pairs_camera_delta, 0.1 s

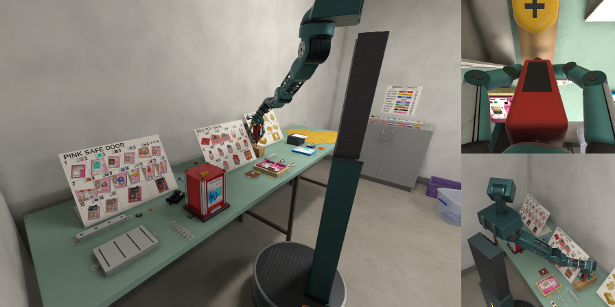R 191 -125 1514, -1 94 34, 96 -9 27, 38, tips 0 -31 151, 25 15 151, -19 11 150. Base. Camera 559, 1 -94 -35

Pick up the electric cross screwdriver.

position x=-1 y=-21 z=-7 rotation rx=+0.1 ry=+0.0 rz=+0.1 grip=-15 thumb thumb_x=+0 thumb_y=+34 thumb_z=-18 index index_x=-40 index_y=-23 index_z=-30 middle middle_x=+37 middle_y=-22 middle_z=-31 | base forward=+0 left=+0 turn_left=+0.0
